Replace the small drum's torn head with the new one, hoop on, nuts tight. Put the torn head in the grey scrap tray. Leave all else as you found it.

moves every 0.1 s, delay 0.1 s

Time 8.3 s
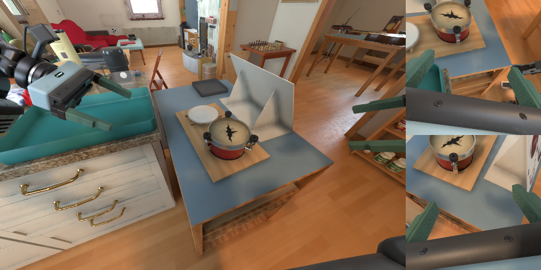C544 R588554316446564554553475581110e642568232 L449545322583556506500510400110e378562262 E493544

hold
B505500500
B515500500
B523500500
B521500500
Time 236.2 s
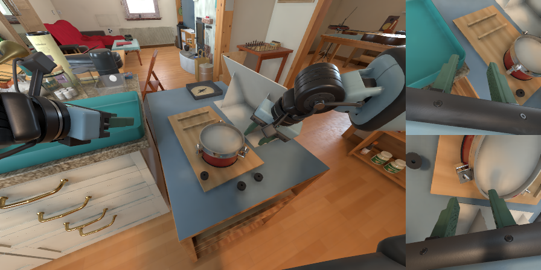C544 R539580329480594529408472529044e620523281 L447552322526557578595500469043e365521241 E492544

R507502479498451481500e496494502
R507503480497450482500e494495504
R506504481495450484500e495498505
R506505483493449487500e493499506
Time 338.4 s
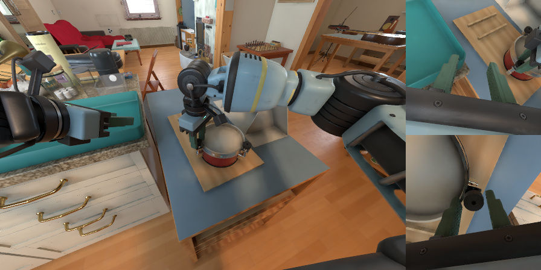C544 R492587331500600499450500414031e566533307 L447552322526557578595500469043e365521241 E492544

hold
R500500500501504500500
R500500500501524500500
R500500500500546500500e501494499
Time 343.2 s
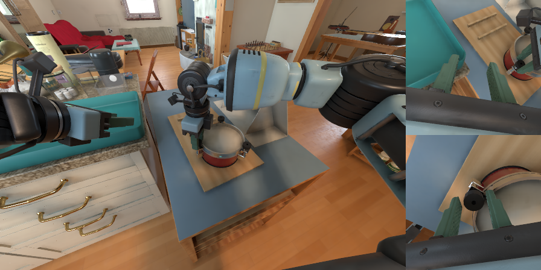C544 R492588331500600500509500600037e566528306 L447552322526557578595500469043e365521241 E492544

R500500500500443500500
R500500500500443500500
R500501500500443500500
R500500500500443500500
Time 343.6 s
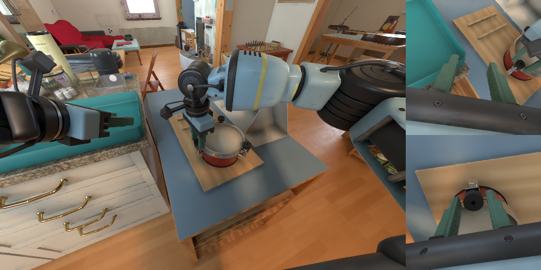C544 R492588331500600500438500578037e566529307 L447552322526557578595500469043e365521241 E492544

R500500500500442500500
R500500500500443500500e501502500
R500500500500443500500
R500500500500443500500
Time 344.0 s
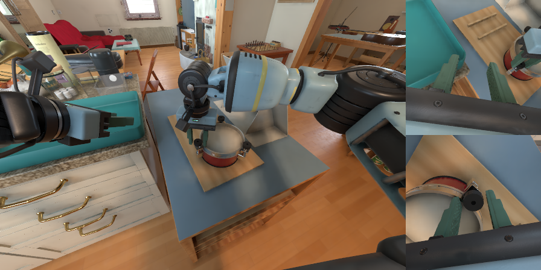C544 R492588331500600500400500491037e566532307 L447552322526557578595500469043e365521241 E492544

R500500500500443500500
R500500500501443500500e501502500
R500500500501446500500
R500500500500467500500
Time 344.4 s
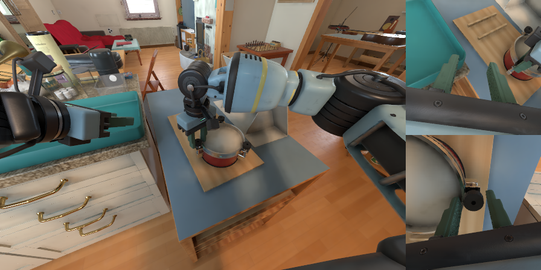C544 R492588331500600500434500425037e566533307 L447552322526557578595500469043e365521241 E492544

R500501500500489500463
R500500500
hold
hold
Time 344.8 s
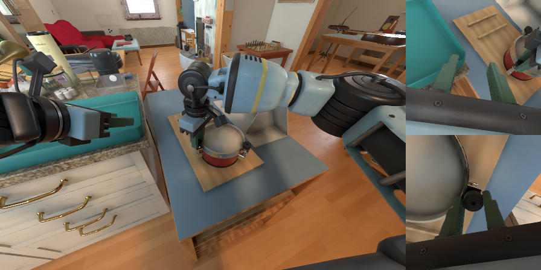C544 R492588331500600500450500413027e567534307 L447552322526557578595500469043e365521241 E492544

R500500500500504500500
R500500500500525499500
R500500500500546500500
R500500500500555500500e501493499
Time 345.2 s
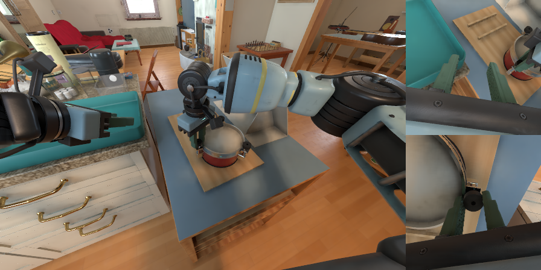C544 R492588331500600500429500430027e566534307 L447552322526557578595500469043e365521241 E492544

R500500500499557500500
R500500500499558500500
R500500500500558500500
R500500500500557500500
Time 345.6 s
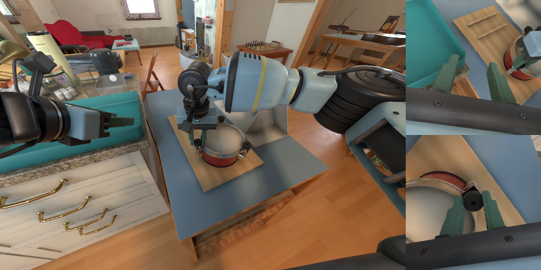C544 R492588331500600500402500520027e566531307 L447552322526557578595500469043e365521241 E492544

R500500500500557500500
R500500500500557500500e500493498
R500500500500557500500
R500500500500557500500
